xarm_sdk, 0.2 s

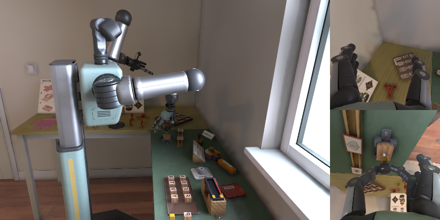R 428 124 87, 0 34 -94, -100 -1 0, 21, tips 0 -21 145, 23 77 145, 0 18 146, -23 82 144. L 401 567 391, 87 28 -40, 21 -95 -23, 126, tips 0 76 145, 23 -74 147, 0 -74 147, -23 -74 147. Base. Camera 34 -1100 627, 28 91 -31, 96 -29 2
right.set_servo_cartesian([427.5, 124.5, 87.4, -179.9, 19.8, -89.6])
right.set_gripper_position(142)
right.move_thumb(0.0, -20.7, 144.7)
right.move_index(23.0, 77.5, 145.0)
right.move_middle(0.0, 18.1, 146.1)
right.move_ring(-23.0, 81.6, 143.9)
left.set_servo_cartesian([400.7, 566.9, 391.5, -150.4, -62.5, -14.6])
left.set_gripper_position(850)
left.move_thumb(0.0, 75.7, 144.9)
left.move_index(23.0, -74.1, 146.5)
left.move_middle(0.0, -74.1, 146.5)
left.move_ring(-23.0, -74.1, 146.5)
base.move(0.0, 0.0, 0.0)

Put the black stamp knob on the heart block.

right.set_servo_cartesian([427.8, 123.6, 80.5, -180.0, 19.8, -89.6])
right.set_gripper_position(42)
right.move_thumb(0.0, -10.2, 141.0)
right.move_index(23.0, 77.2, 145.1)
right.move_middle(0.0, 2.5, 140.4)
right.move_ring(-23.0, 81.7, 143.8)
left.set_servo_cartesian([400.8, 566.8, 391.5, -150.3, -62.5, -14.7])
base.move(0.0, -0.2, 0.0)
